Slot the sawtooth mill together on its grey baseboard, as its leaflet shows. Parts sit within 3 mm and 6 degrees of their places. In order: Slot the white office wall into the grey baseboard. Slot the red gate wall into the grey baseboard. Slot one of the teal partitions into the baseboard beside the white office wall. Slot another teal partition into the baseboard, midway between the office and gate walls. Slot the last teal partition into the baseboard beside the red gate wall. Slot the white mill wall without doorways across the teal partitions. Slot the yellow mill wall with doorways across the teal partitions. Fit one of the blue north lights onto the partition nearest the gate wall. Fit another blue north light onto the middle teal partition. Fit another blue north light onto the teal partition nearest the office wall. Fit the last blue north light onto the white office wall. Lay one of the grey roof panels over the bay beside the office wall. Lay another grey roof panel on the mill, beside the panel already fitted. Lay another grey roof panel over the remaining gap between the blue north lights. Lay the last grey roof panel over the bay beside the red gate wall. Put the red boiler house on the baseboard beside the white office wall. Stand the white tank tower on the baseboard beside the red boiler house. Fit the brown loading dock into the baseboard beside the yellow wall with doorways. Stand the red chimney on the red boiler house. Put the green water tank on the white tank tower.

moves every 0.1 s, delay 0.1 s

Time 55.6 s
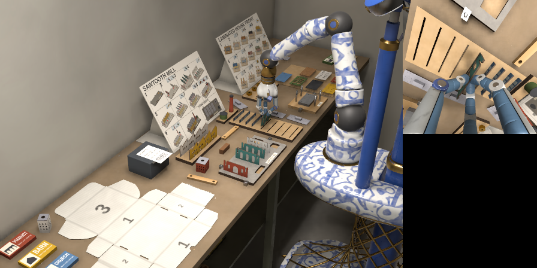C532 R567776744500600501413500549000t500491647i506504646m495505646e624666709

R490474477502483497500e502491480
R487479469503482497500e500492480
R486486464503482497500
R485492461502481496500
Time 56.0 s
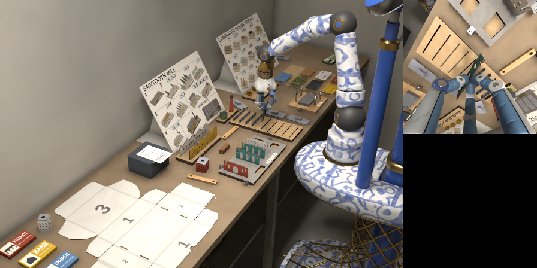C532 R563766735503600506404501528000t500491647i506504646m495505646e624662700

R484497461502482496500
R484500461502482496500
R484501460502482496500
R484501461502482495500
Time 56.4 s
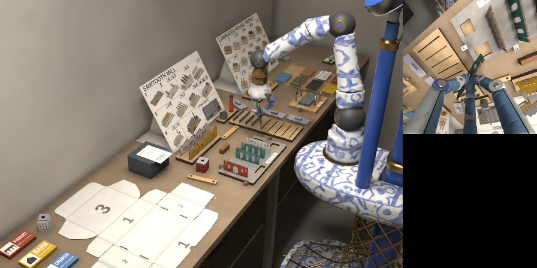C532 R556763718506599511400506500000t500491647i506504646m495505646e621660694

R484501461501482495500
R484501460501482495500
R484501460501482495500
R483502461501482495500e475510508
